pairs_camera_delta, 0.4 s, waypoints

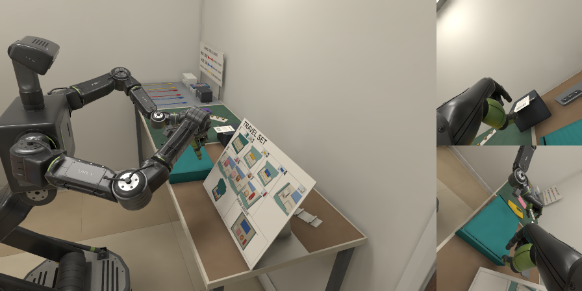R -75 33 1131, 19 83 53, -31 -46 83, 4, tips 15 33 124, 16 60 125, 6 44 74, -10 40 66, -21 39 60. L -57 -97 1406, 71 45 54, -62 77 17, 14, tips 15 -26 125, 15 -67 126, 7 -44 74, -10 -40 66, -22 -39 60. Base. Camera 680, 6 -88 -47

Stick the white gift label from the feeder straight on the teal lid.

R: position x=-1 y=+0 z=+0 rotation rx=+0.0 ry=-0.1 rz=+0.0 grip=+1 thumb thumb_x=+0 thumb_y=+0 thumb_z=+0 index index_x=+0 index_y=+1 index_z=+0 middle middle_x=+0 middle_y=+0 middle_z=-1 ring ring_x=+0 ring_y=+0 ring_z=+0 little little_x=-1 little_y=-1 little_z=+0 | L: position x=+15 y=+10 z=+12 rotation rx=+1.8 ry=+2.7 rz=-4.9 grip=-2 thumb thumb_x=+0 thumb_y=-1 thumb_z=+0 index index_x=+0 index_y=+1 index_z=+0 middle middle_x=+0 middle_y=+0 middle_z=+0 ring ring_x=+0 ring_y=+0 ring_z=+0 little little_x=+1 little_y=+0 little_z=+0 | base forward=+1 left=+0 turn_left=+0.0
